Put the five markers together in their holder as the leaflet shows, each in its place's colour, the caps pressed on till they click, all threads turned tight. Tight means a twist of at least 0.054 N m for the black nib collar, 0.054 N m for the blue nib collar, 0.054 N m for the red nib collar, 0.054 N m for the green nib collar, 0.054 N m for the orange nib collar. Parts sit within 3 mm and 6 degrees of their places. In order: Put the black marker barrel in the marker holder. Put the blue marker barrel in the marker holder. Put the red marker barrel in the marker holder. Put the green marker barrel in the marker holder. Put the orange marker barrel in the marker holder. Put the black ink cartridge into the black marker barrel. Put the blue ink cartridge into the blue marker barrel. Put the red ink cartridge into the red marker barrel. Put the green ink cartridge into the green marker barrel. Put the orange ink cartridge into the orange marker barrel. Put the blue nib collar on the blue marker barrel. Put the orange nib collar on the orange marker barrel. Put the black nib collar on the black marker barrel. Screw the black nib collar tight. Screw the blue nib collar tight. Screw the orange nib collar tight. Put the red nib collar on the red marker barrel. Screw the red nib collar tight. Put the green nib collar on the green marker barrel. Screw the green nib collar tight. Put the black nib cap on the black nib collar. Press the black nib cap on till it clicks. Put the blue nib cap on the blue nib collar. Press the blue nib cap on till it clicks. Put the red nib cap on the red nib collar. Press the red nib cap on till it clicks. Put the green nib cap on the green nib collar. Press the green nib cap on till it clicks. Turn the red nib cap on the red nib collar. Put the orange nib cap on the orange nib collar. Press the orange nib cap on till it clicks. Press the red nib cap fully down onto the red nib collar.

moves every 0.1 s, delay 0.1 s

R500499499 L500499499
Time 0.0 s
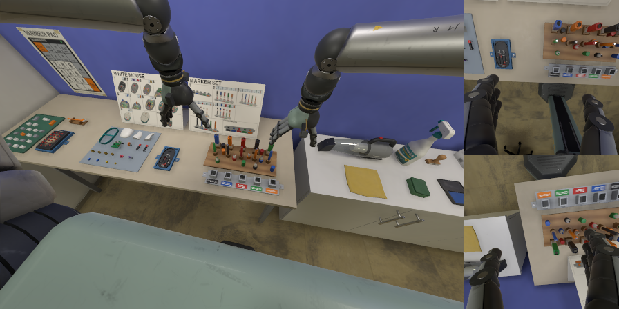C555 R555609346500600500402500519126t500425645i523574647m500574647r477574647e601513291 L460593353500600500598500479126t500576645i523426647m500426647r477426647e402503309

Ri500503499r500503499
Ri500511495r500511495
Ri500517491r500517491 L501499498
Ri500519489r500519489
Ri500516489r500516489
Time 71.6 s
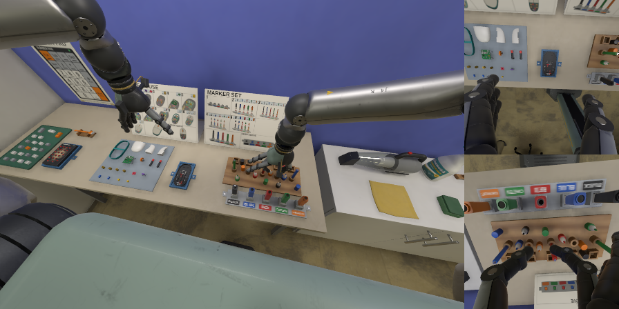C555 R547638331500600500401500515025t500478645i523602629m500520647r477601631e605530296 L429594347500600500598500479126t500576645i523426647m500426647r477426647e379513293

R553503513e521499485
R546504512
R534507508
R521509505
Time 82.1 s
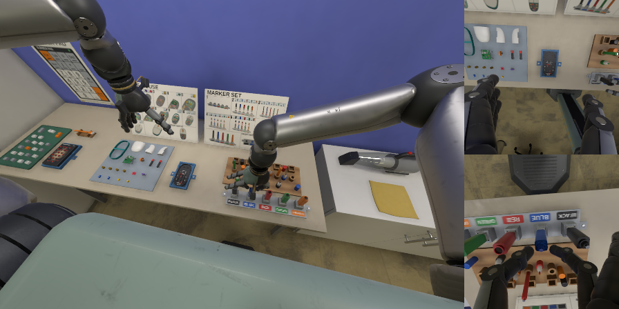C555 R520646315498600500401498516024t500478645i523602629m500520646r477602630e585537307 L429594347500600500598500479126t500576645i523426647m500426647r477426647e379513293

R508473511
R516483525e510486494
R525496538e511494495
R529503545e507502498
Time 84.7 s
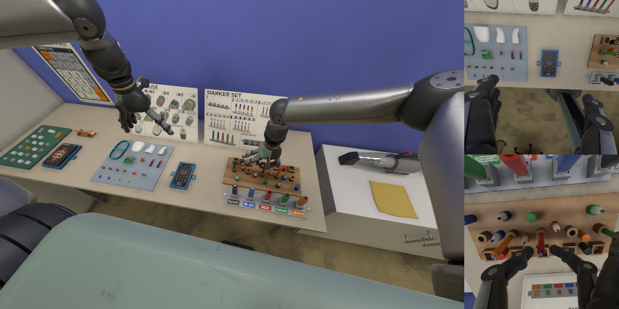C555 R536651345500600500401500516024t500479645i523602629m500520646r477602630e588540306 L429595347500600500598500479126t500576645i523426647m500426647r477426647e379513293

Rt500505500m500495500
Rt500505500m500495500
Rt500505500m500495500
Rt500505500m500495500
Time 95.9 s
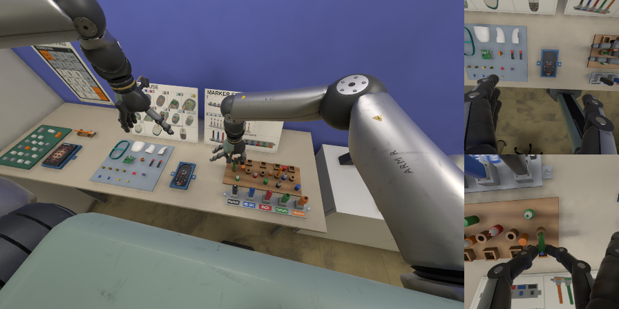C555 R501651351500600500401500516009t500486645i523602630m500513647r477602629e555544311 L429594347500600500598500479126t500576645i523426647m500426647r477426647e380513293

Rt500508497i500493506m500487495r500494505
Ri500494505m500488495r500494505
Rt500508497i500494505r500494505
Ri500493505r500493505
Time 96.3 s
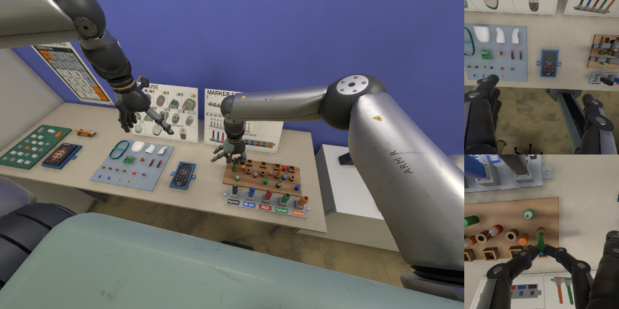C555 R501651351500600500401500516007t500486644i523596635m500511646r477596634e555544311 L429594347500600500598500479126t500576645i523426647m500426647r477426647e380513293

Ri500494504r500493504
R501498498r500493504
R501492498i500496503r500493504
R501483498i500495503r500493504
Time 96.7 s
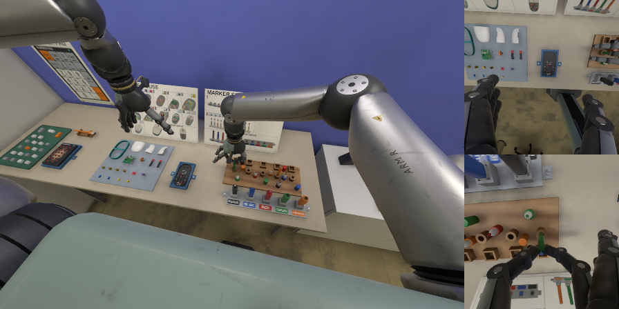C555 R501651350500600500401500516007t500487644i523589640m500511646r477588640e556543311 L429594347500600500598500479126t500576645i523426647m500426647r477426647e380513293

R504473496i500496502r500494503
R509466492i500499500r500494503
R522470482i500498501r500495503e528477496
R535477472i500496502e542477493
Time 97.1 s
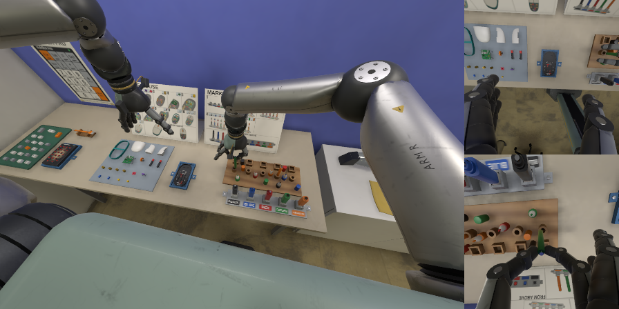C555 R504639348500600501401500516007t500487644i523585642m500511646r477580644e564534310 L429594347500600500598500479126t500576645i523426647m500426647r477426647e380513293

R543482467
R543485466499499500500
R543486466i500498501
R542486466
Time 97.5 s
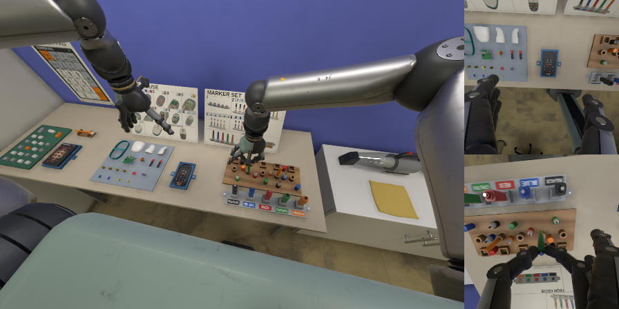C555 R519632337500600501401500516007t500487644i523582644m500511646r477578645e580529306 L429594347500600500598500479126t500576645i523426647m500426647r477426647e379513293

R542486466e544487478
R542485466e542487475
R543485466e541489472
R542487466e542492469
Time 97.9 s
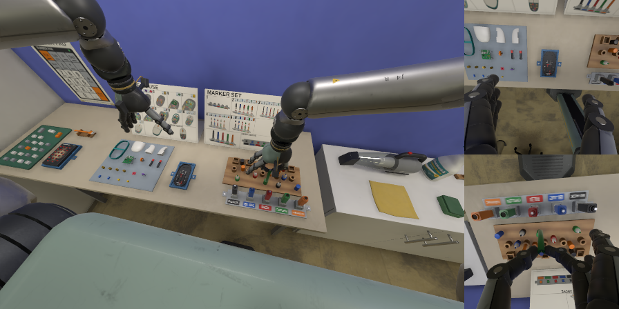C555 R540626321500600500401500515007t500487644i523580644m500511646r477578645e605522293 L429594347500600500598500479126t500576645i523426647m500426647r477426647e379513293

R536491471e534496472
R529496477e527499477
R518502486
R509506492
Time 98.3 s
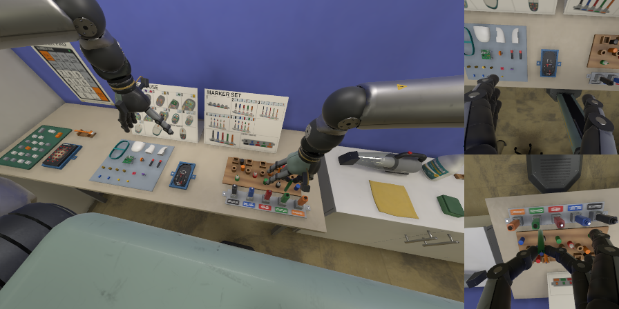C555 R552622311500600500401500515007t500487644i523580644m500511646r477578645e615521285 L429594347500600500598500479126t500576645i523426647m500426647r477426647e379513294

hold
hold
hold
hold
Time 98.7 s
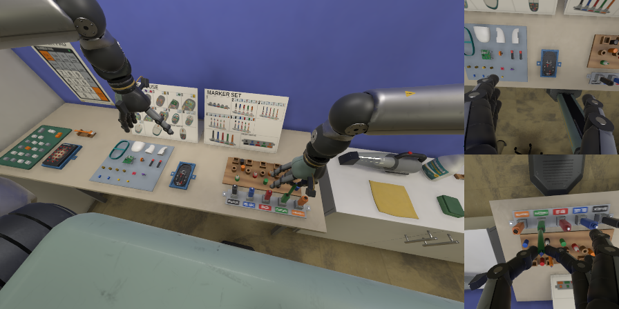C555 R555624309500600500401500515007t500487644i523580644m500511646r477578645e617522283 L429595347500600500598500479126t500576645i523426647m500426647r477426647e379513293

R501500498
R502501499501500502500
R502502499501500504500
R502504498
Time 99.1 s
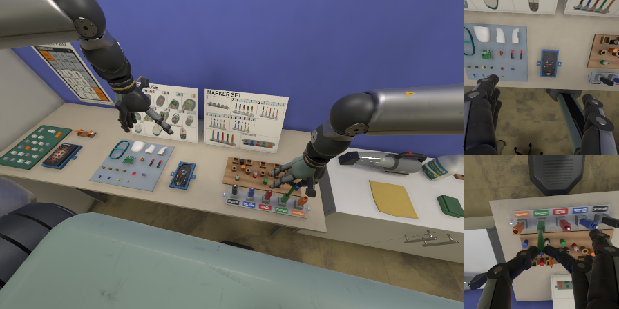C555 R555624310499600500401499515007t500487644i523580644m500511646r477578645e618523283 L429594347500600500598500479126t500576645i523426647m500426647r477426647e379513294

R501505498
R500505499
R500505499
R500505499
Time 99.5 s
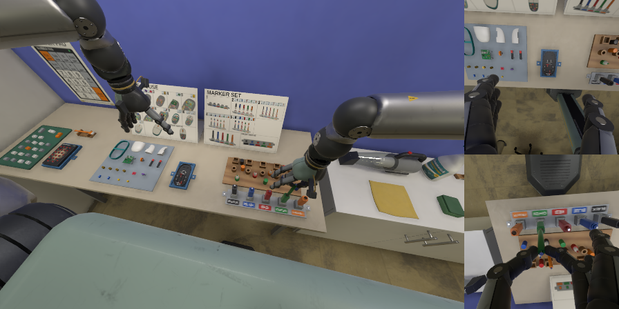C555 R555627309497600500401497515007t500487644i523580644m500511646r477578645e620525282 L429594347500600500598500479126t500576645i523426647m500426647r477426647e379513294

R500505499
R501505499
R501504498
R501502498
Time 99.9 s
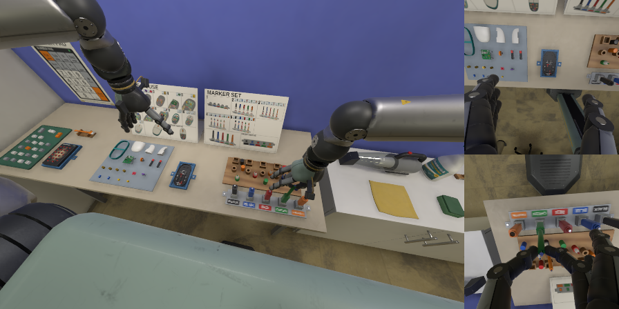C555 R555629310497600501401497515007t500487644i523580644m500511646r477578645e620526283 L429594347500600500598500479126t500576645i523426647m500426647r477426647e379513294

hold
hold
R500508499
R500517499
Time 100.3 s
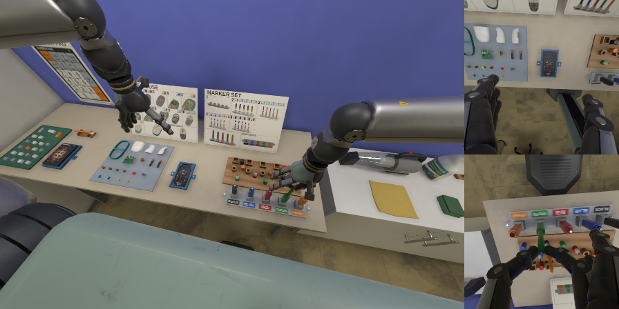C555 R555630309497600501401497515007t500487644i523580644m500511646r477578645e620528283 L429594347500600500598500479126t500576645i523426647m500426647r477426647e379513294

R500524499
R500527500e496515509
R501527499
R501522498
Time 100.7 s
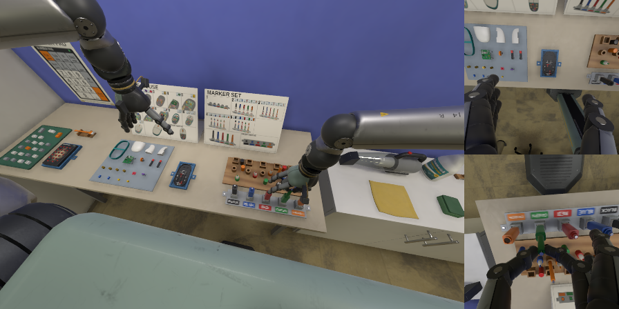C555 R555639309497600500401497515007t500487644i523580644m500511646r477578645e618533286 L429595347500600500598500479126t500576645i523426647m500426647r477426647e379513294

R501515498
R500510499t500506498i500499500m500491497
R500505499t500502499m500497499
Rt500499500i500501500m500501500
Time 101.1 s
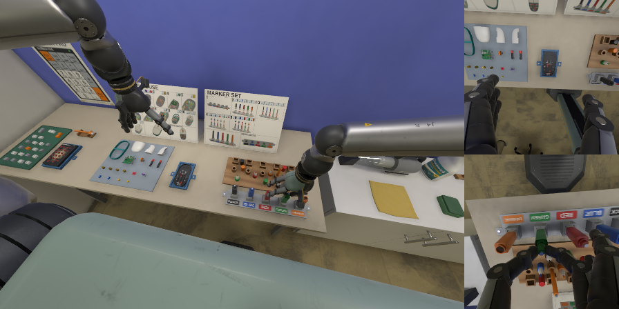C555 R555647309497600500401497515007t500487644i523580644m500511646r477578645e618538288 L429595347500600500598500479126t500576645i523426647m500426647r477426647e379513294

Ri500501500
Rt500499500
Rt500499500m500501500
Rt500497500m500503500
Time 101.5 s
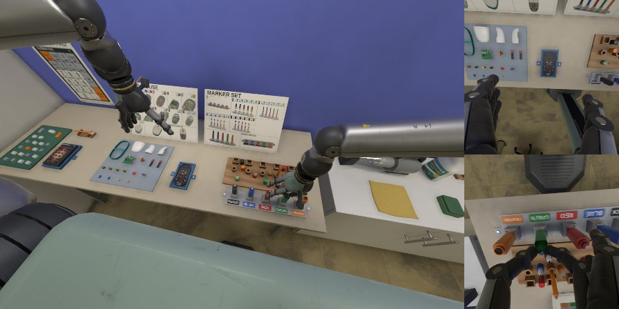C555 R555648309497600501401497515011t500485645i523581644m500513647r477578645e618538288 L429595347500600500598500479126t500576645i523426647m500426647r477426647e379513294

Rt500493500i500507496m500507500r500508496
Rt500494500i500512493r500514492
Ri500516489m500504500r500517489
Ri500514490r500513491
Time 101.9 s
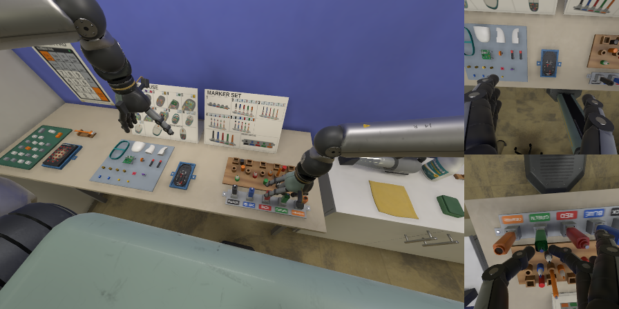C555 R555648309497600501401497515022t500480645i523589640m500519647r477587640e618538288 L429595347500600500598500479126t500576645i523426647m500426647r477426647e379513294

Ri500510492r500511492
Ri500506495
Rr500505496
Ri500504497
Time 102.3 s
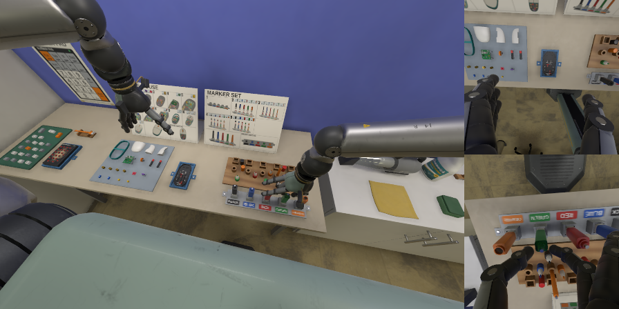C555 R555648309497600501401497515024t500478645i523600632m500520647r477600631e618538288 L429595347500600500598500479126t500576645i523426647m500426647r477426647e379513294

Rr500502498
Ri500502498
R500498499
R500492499500500498500
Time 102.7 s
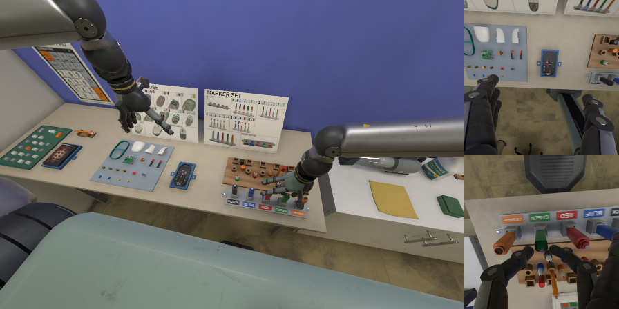C555 R555648309497600501401497515024t500478645i523602629m500520647r477602629e618538288 L429595347500600500598500479126t500576645i523426647m500426647r477426647e379513294

R500485500499500497500
R500477505
R500473513500500499500
R500483528e488486506
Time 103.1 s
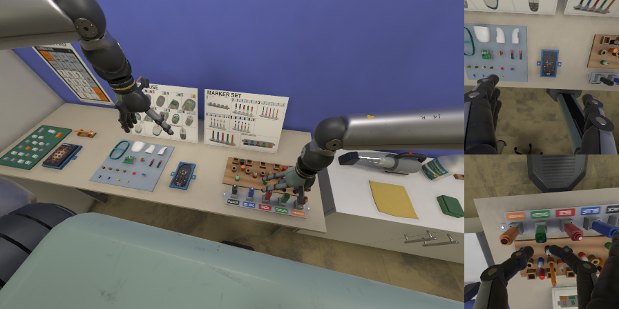C555 R555639312500600500401500515024t500478645i523602629m500520647r477602629e616532288 L429595347500600500598500479126t500576645i523426647m500426647r477426647e379513294

R500496542
R500503550
R499506550
R500508540
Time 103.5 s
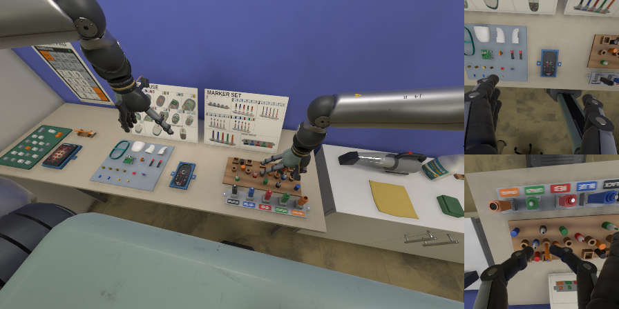C555 R554638330500600500401500515024t500478645i523602629m500520647r477602629e610531292 L429594347500600500598500479126t500576645i523426647m500426647r477426647e379513294

R500509529
R501509516
R501509506
hold
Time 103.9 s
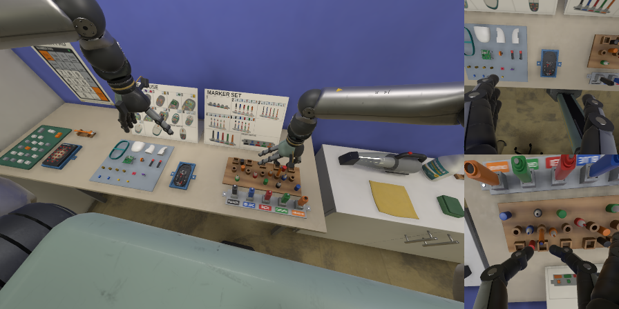C555 R554642341500600500401500515024t500478645i523602629m500520647r477602629e604535297 L429594347500600500598500479126t500576645i523426647m500426647r477426647e379513293

hold
hold
R500504499
R500509500e494503504
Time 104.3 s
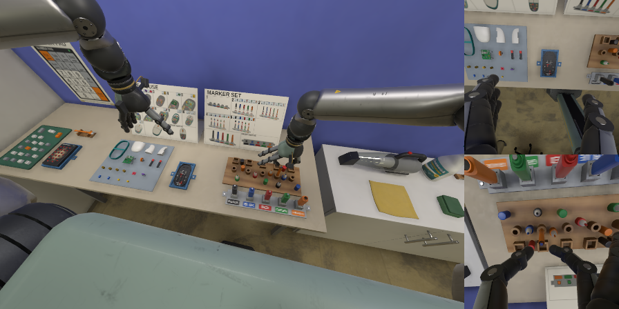C555 R554643342500600500401500515024t500478645i523602629m500520647r477602629e604536298 L429594347500600500598500479126t500576645i523426647m500426647r477426647e379513293

R500513499e495506504
R500514499
R501513498
R501508499
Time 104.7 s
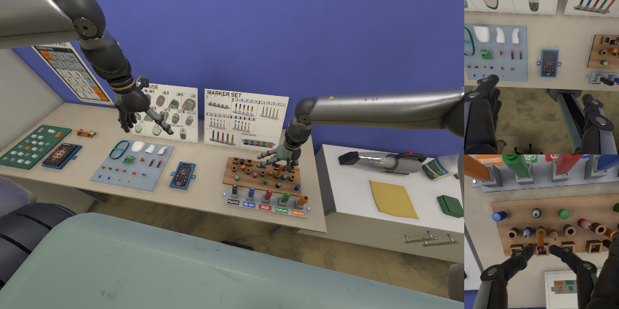C555 R554649342500600500401500515024t500478645i523602629m500520647r477602629e602538299 L429594347500600500598500479126t500576645i523426647m500426647r477426647e379513293

R501503499
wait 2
Rt500501500m500498500
Rt500505500m500495500
Rm500495500
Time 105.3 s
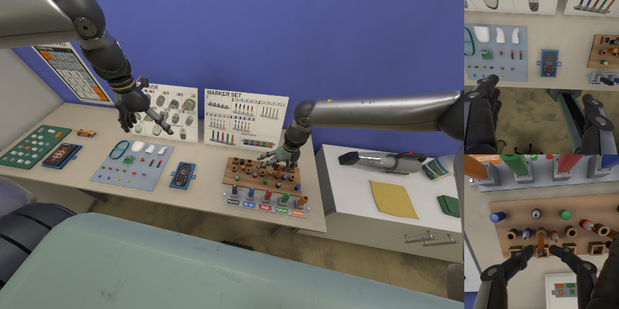C555 R554651342500600500401500515023t500478645i523602629m500519647r477602629e602540299 L429594347500600500598500479126t500576645i523426647m500426647r477426647e379513293

Rm500495500
Rt500505500m500495500
Rm500495500
Rt500504500m500495500
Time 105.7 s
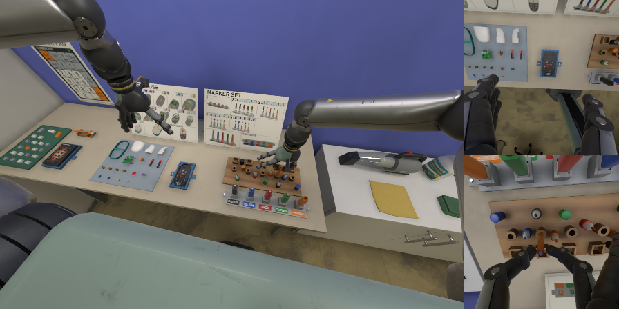C555 R554651342500600500401500515011t500484645i523602629m500513647r477602629e602540299 L429594347500600500598500479126t500576645i523426647m500426647r477426647e379513293

Rt500501500m500498499
Rt500503499i500498501m500493497r500498502
Rt500507497i500494505m500489495r500495504
Rt500508496i500494505m500487494r500494505
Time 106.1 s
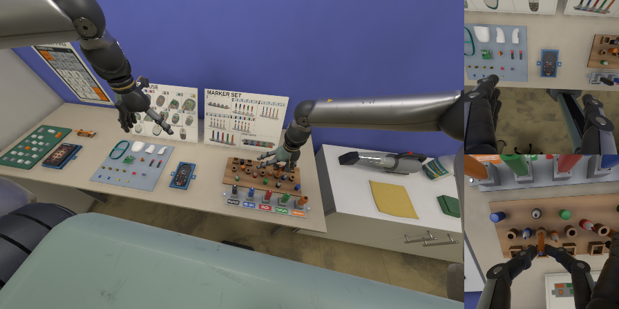C555 R554651342500600500401500515008t500485645i523601630m500511647r477602630e602540299 L429594347500600500598500479126t500576645i523426647m500426647r477426647e379513293

Ri500494505r500494505
Rt500508497i500494505m500487495r500494505
Ri500493505r500493505
Ri500493504r500493504
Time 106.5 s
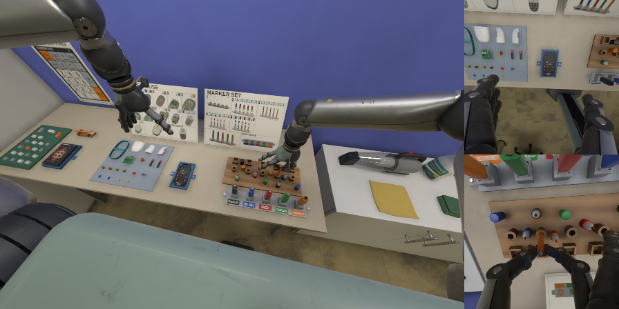C555 R554651342500600500401500515007t500486644i523594636m500510646r477594636e602540299 L429594347500600500598500479126t500576645i523426647m500426647r477426647e379513293

R501498499i500493504r500493504
R501492499i500493504r500493504
R501484498i500493504r500493504
R502474496i500493504r500493504
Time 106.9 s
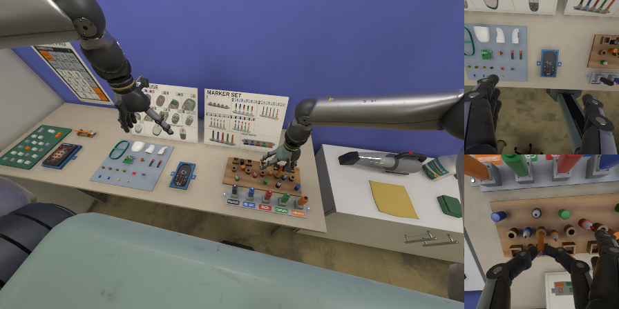C555 R554649342500600500401500515007t500486644i523585642m500510646r477586641e602539299 L429594347500600500598500479126t500576645i523426647m500426647r477426647e379513293

R504467491r500493503
R511466478e517479484
R518471465e526480476
R522476458e530484471
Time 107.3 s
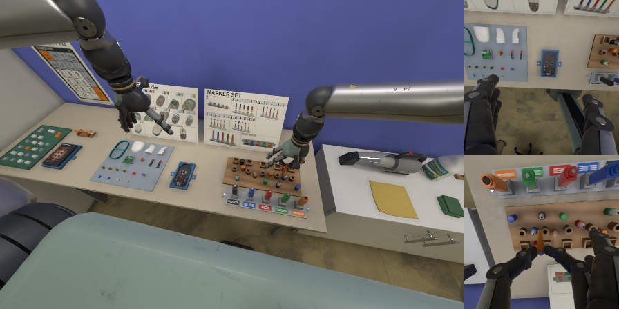C555 R558634333500600501401500515007t500486644i523579645m500510646r477578645e611529291 L429595347500600500598500479126t500576645i523426647m500426647r477426647e379513293

R522478456e530487469
R522478456e530489466
R522479457e528491464
R519485462e523494468
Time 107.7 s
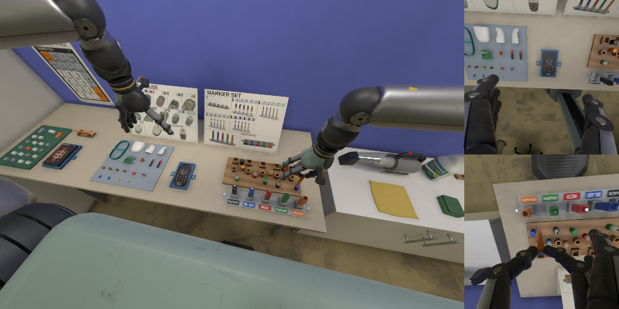C555 R567626317500600501401500515007t500486644i523579645m500510646r477577645e621525280 L429595347500600500598500479126t500576645i523426647m500426647r477426647e379513294

R515491470
R509498481
R504505491
hold
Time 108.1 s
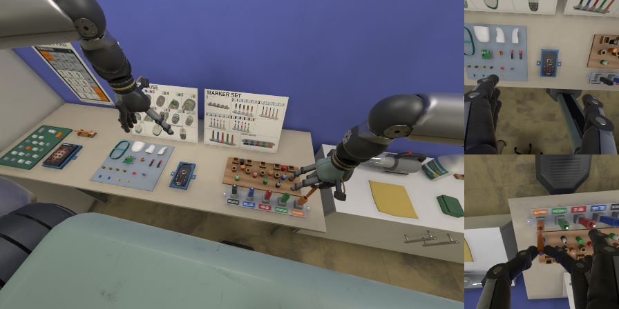C555 R572623307500600501401500515007t500486644i523579645m500510646r477577645e629524269 L429594348500600500598500479126t500576645i523426647m500426647r477426647e379513294

hold
R500500498
hold
hold
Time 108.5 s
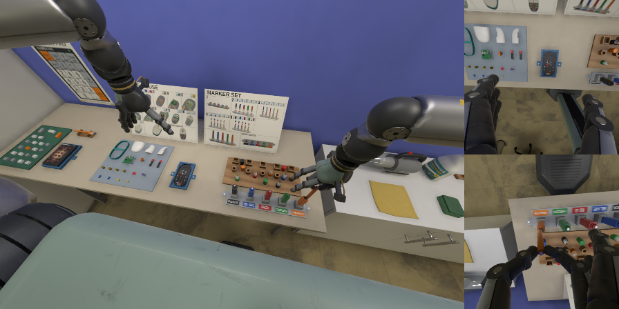C555 R572624306500600500401500515007t500486644i523579645m500510646r477577645e630525269 L429595347500600500598500479126t500576645i523426647m500426647r477426647e379513294

R501501499500500502500
R501502500500500504500
R501504500
R501505499
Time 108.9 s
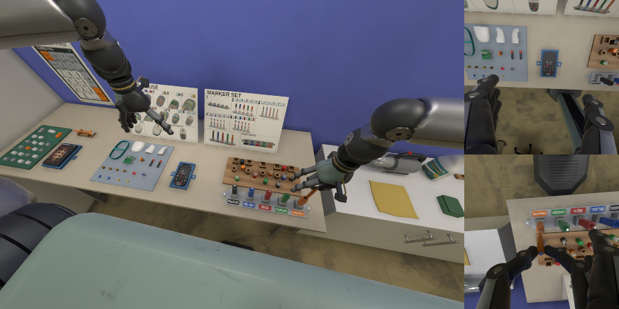C555 R572625307497600500401497515007t500486644i523579645m500510646r477577645e631526267 L429595347500600500598500479126t500576645i523426647m500426647r477426647e379513294

R500505499
R500504499
R500504499
R500505499
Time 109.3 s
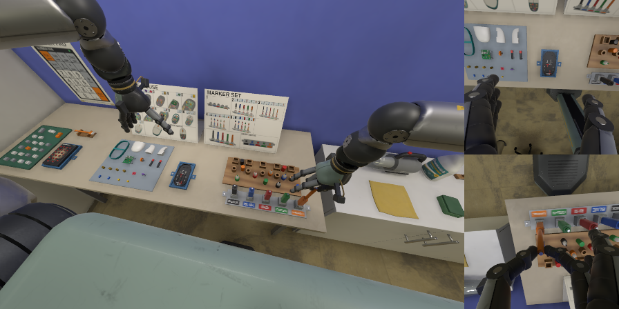C555 R573627307497600500401497515007t500486644i523579645m500510646r477577645e631527268 L429595347500600500598500479126t500576645i523426647m500426647r477426647e379513294

R500505499
R501504499
R501502499
hold
